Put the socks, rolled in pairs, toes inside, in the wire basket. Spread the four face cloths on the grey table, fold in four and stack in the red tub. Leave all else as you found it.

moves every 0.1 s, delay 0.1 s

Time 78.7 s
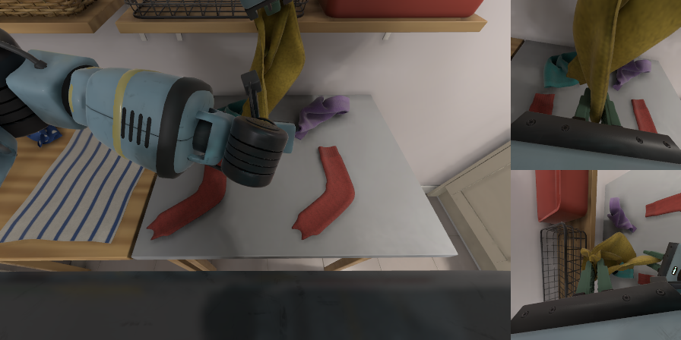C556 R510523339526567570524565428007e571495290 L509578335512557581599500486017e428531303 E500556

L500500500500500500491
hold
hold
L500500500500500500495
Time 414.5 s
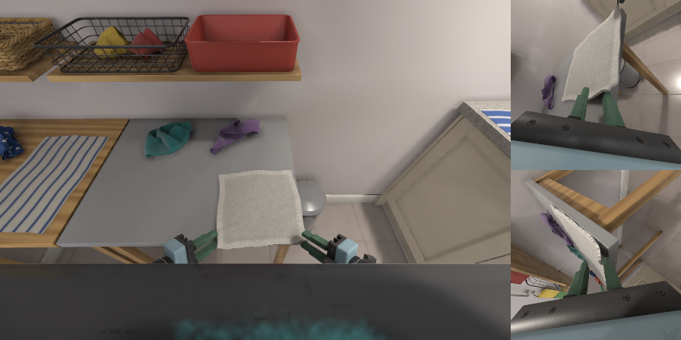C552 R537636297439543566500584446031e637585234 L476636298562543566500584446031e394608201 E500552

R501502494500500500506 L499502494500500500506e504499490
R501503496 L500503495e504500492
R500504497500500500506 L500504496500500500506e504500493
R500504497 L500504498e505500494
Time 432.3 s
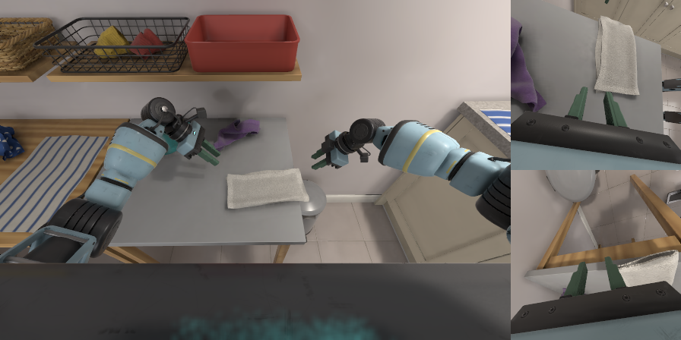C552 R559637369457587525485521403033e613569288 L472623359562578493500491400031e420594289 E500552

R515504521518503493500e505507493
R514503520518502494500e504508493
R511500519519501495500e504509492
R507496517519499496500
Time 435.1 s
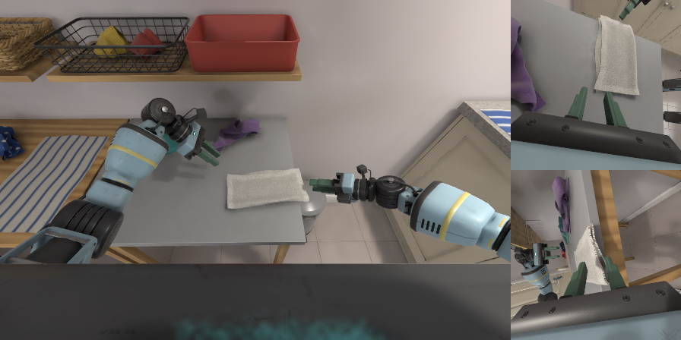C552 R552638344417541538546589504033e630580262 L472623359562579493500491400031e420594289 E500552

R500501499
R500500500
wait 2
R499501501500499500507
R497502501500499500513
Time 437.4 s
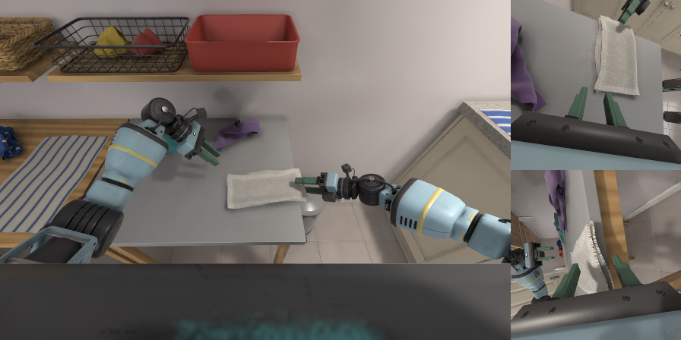C552 R542643347417542537547588504060e623585269 L472623359562579493500491400031e420594289 E500552

hold
R499500500
hold
hold
R500500500499500500490
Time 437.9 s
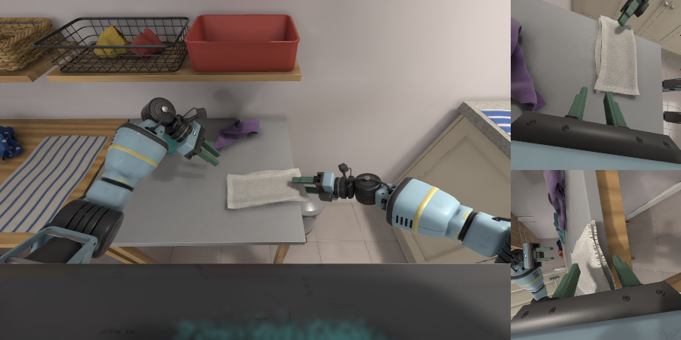C552 R540643348417542537547588504060e622585270 L472623359562579493500491400031e420594289 E500552

hold
hold
hold
R500499500501501500490
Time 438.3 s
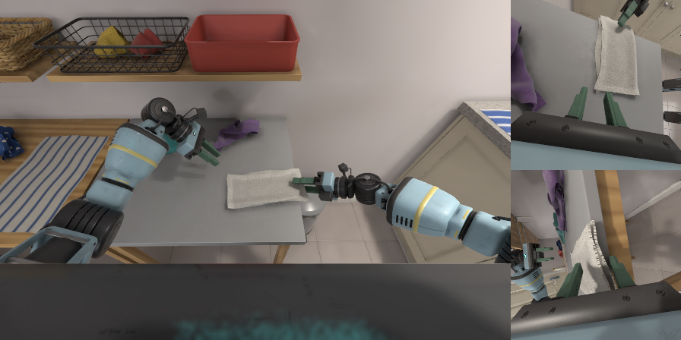C552 R540643348417543536547588503050e622585270 L472623359562579493500491400031e420594289 E500552

hold
R501498500500500500490
hold
R500497500500500500490
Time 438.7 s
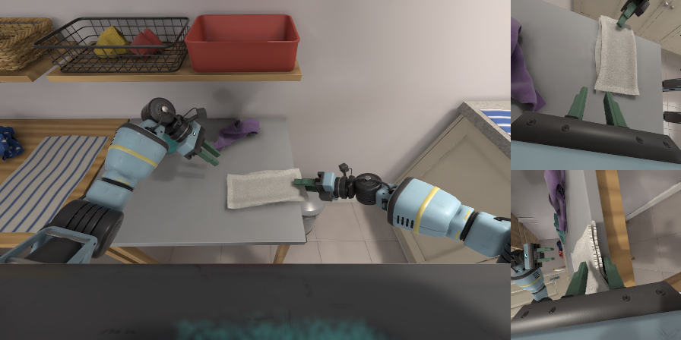C552 R540642348418543537547588504030e622585269 L472623359562578493500491400031e420594289 E500552

R500498500
R499496500500500501490
R499497500500500501489
R497496500
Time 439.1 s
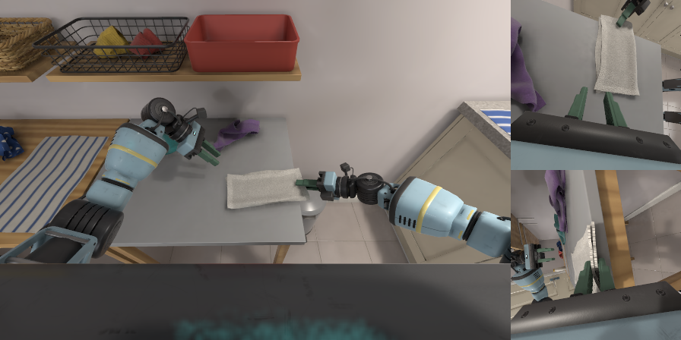C552 R541642348418543537547588503011e623584269 L472623359561579493500491400031e420594289 E500552

R497497500500500501495
R497497500500500501495
hold
hold
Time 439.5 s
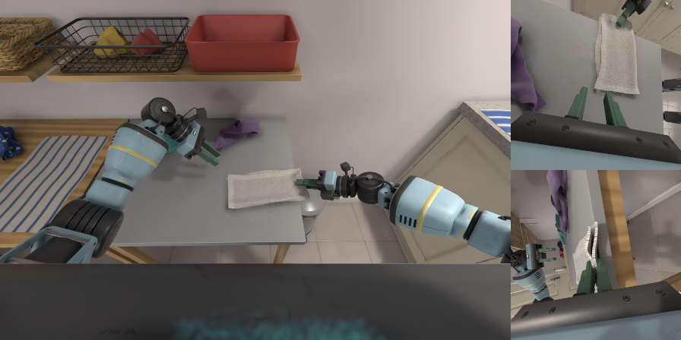C552 R541641348418542538547588503006e623583269 L472623359562579493500491400031e420594289 E500552

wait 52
R502498500500500500500
R506495499500500499500
R513493498500501497500
R518491497500502496500
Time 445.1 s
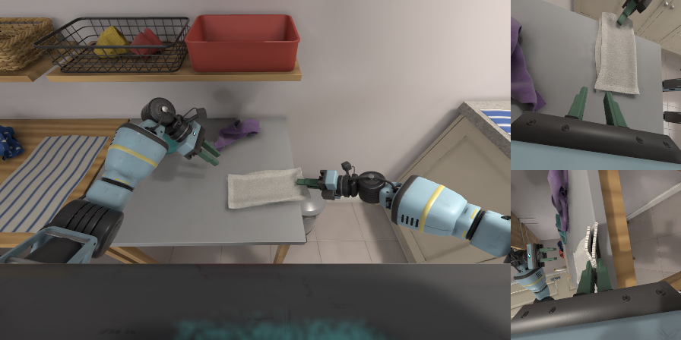C552 R542640348418543537547588503006e624582269 L472623359562578493500491400031e420594289 E500552

R519489497501501496500
R519488497501501496500
R517488498500501495500
R517488498500501494500
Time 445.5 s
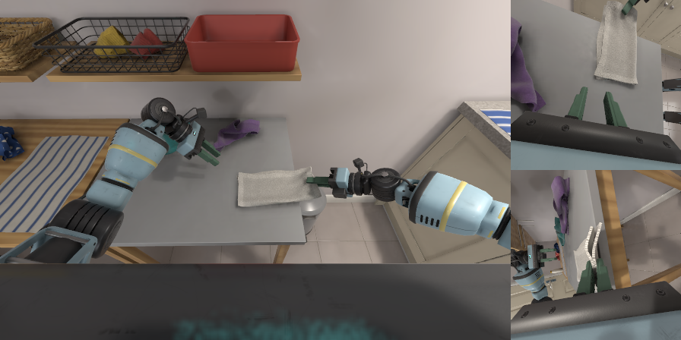C552 R550635346421547540553585503006e630575267 L472623359562578493500491400031e420594289 E500552

R517487497500502493500
R517486496500502491500
R517484497501501490500
R517485498501501491500
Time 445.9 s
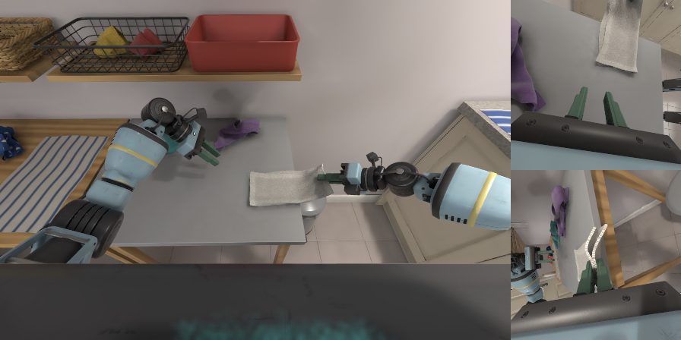C552 R557629345428556542562578501006e635564266 L472623359562578493500491400031e420594289 E500552

R516487498500502492500
R513489498500501492500e504473501
R509491498500501494500
R506494499500501496500
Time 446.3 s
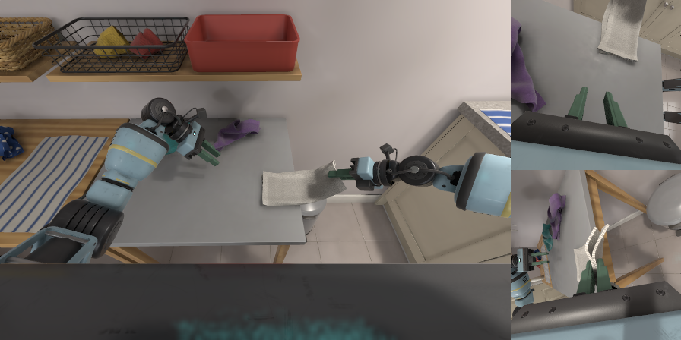C552 R564623344437564544572570500006e638551265 L472623359562578493500491400031e420594289 E500552

hold
R501500500
hold
hold
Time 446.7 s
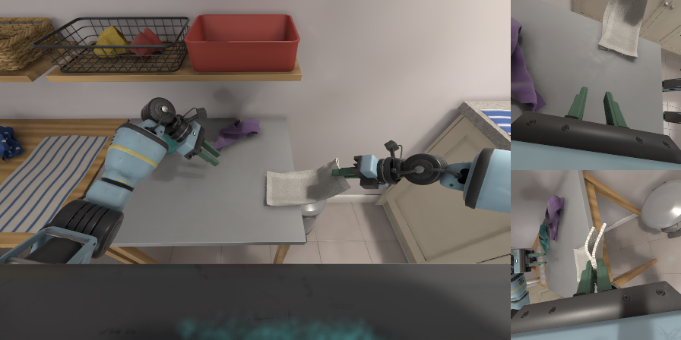C552 R566622343440566544574567500006e639548265 L472623359562578493500491400031e420594289 E500552

hold
hold
hold
R500498500500500498500
R500495501500500496500
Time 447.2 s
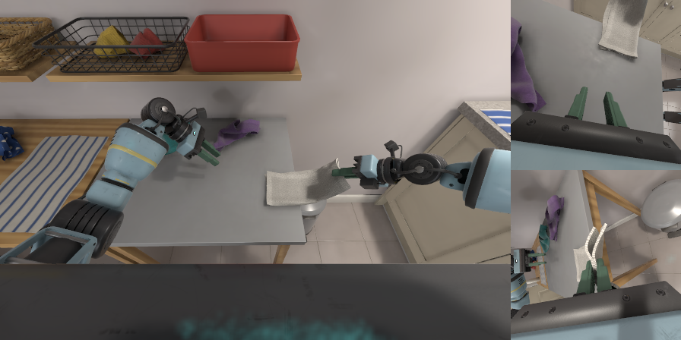C552 R566622343440566544574567500006e639548265 L472623359562579493500491400031e420594289 E500552

R499493501500499494500
R500492501499499493500e498489504
R500492501500500492500e498491503
R500493501500500492500e498492503
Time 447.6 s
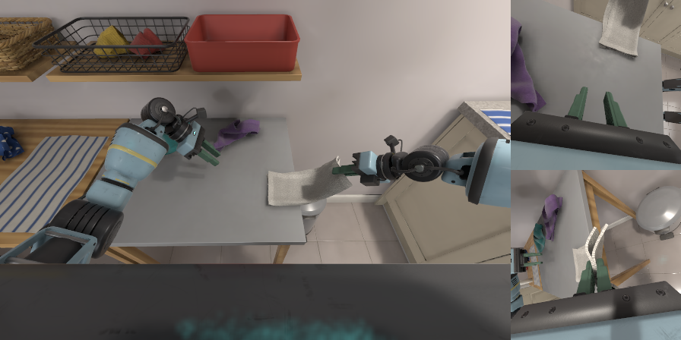C552 R566619344445571543579561500006e638543267 L472623359562579493500491400031e420594289 E500552

R498494501500500492500e497494505
R496495501500500492500e496496507
R493494501500500491500e495499508
R490494501500500490500
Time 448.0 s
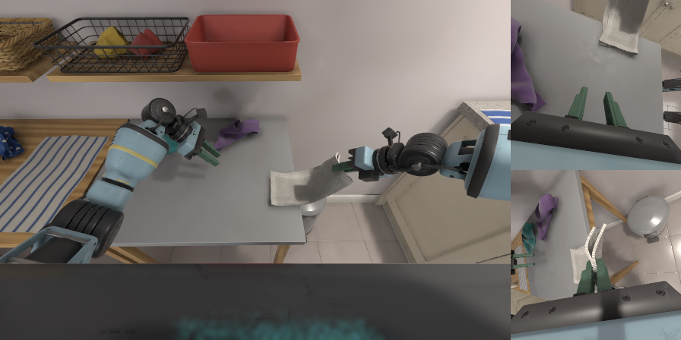C552 R565616344454578543586551500006e637541269 L472624359562579493500491400031e420594289 E500552

R487495500500500490500
R485496501501500491500
R484495501501500490500
R484496500500500490500
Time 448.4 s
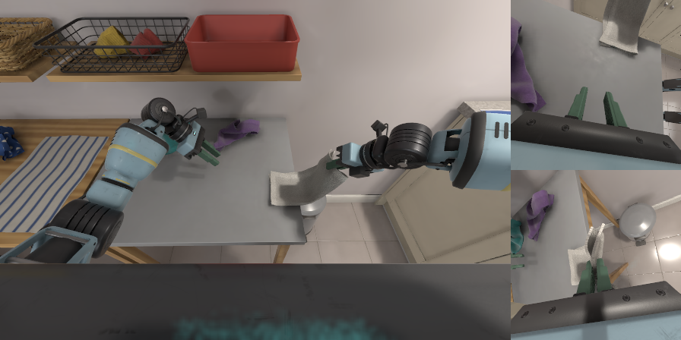C552 R559614344466583544593538500006e633539275 L472623359562579493500491400031e420594289 E500552

R483497500500500490500
R483498500500500490500e480492521
R484499500500500490500e478491521
R485500500500500491500e478493519
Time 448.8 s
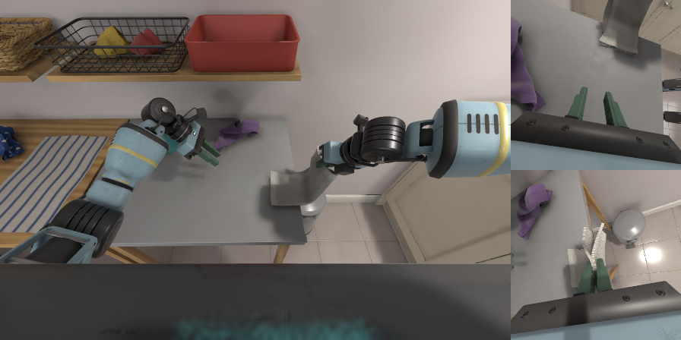C552 R552613345479588544597523500006e625537284 L472623359561579493500491400031e420594289 E500552

R485502500500500491500e478495518
R485504500500500490500e475497519
R485507500500500490500e474498519
R484507500501500491500e472499518
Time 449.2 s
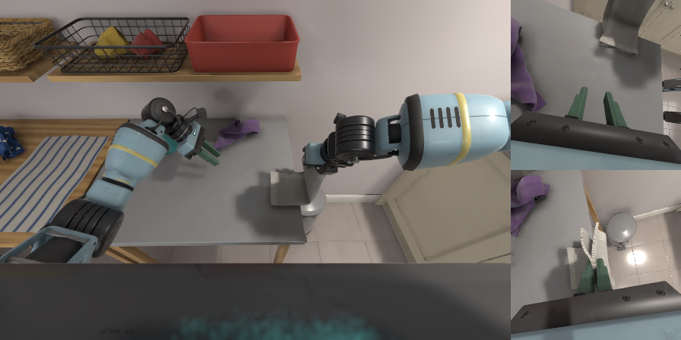C552 R546614345492590543600509500006e614535292 L472624359562579493500491400031e420594289 E500552

R485509500500500491500
R485509500500500491500
R485512500500500491500
R486512500500500491500
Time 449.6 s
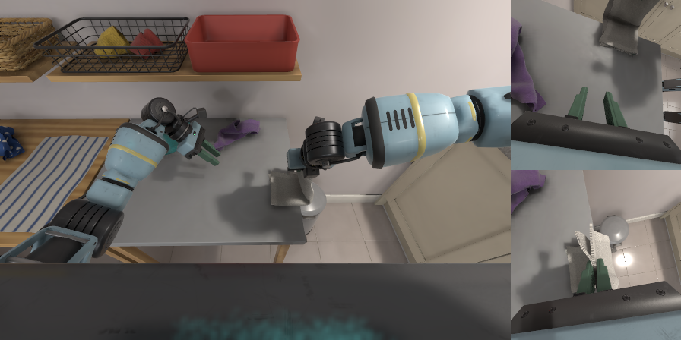C552 R539617345505590543600495500006e602535300 L472623359561579493500491400031e420594289 E500552

R487512499500500492500
R486513499500500493500
R486516500500500493500
R486518500501500492500
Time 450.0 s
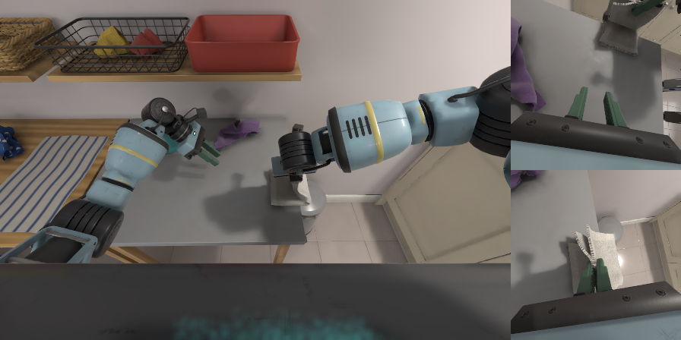C552 R532623345516589543598483500006e589538305 L472623359561579493500491400031e420594289 E500552

R487519499501500492500e469510506
R488518499500500493500
R491513500500500495500
R495509500
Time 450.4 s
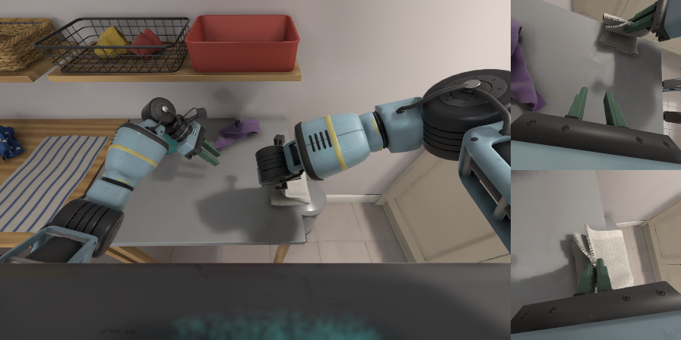C552 R527631345526586544596471499006e576543308 L472623359562579493500491400031e420594289 E500552

R498505500500500499500
hold
hold
R500499500
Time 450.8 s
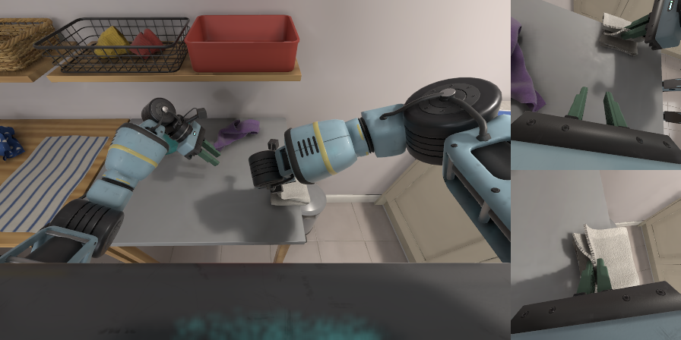C552 R525634345528586543595469500006e573546308 L472624359562579493500491400031e420594289 E500552

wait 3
R499501499
R498502499
R498503498
R497503497
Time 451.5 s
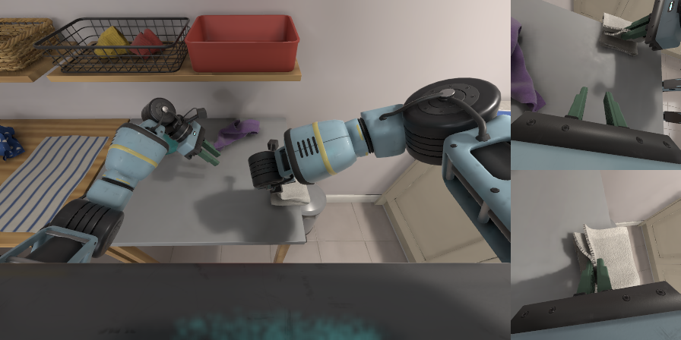C552 R525634345528586543595469500006e573546308 L472624359562579493500491400031e420594289 E500552

R497503497500499500500
hold
R499501499
hold
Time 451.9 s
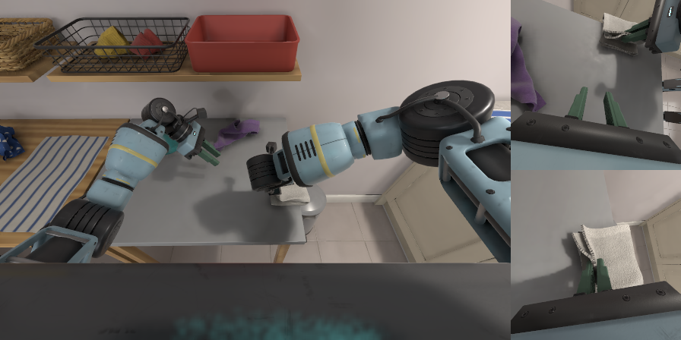C552 R524635344528586544595469500006e572547308 L472624359562578493500491400031e420594289 E500552

R500500500
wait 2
R500500500500500500506
R499500500500500500512
R497500500
